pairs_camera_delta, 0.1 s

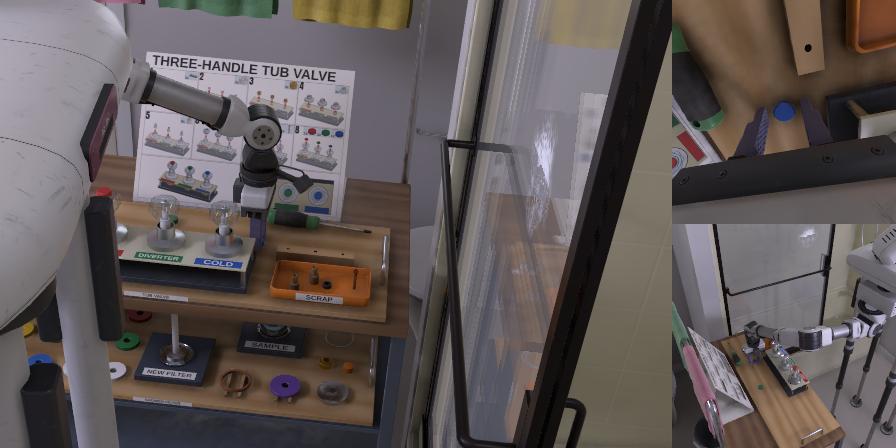R -145 25 1543, -7 86 51, -9 51 -86, 39. Base. Camera 1700, 7 -85 -52

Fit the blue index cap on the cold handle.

rotation rx=+0.0 ry=+0.0 rz=+0.0 grip=-21 | base forward=+0 left=+0 turn_left=+0.0
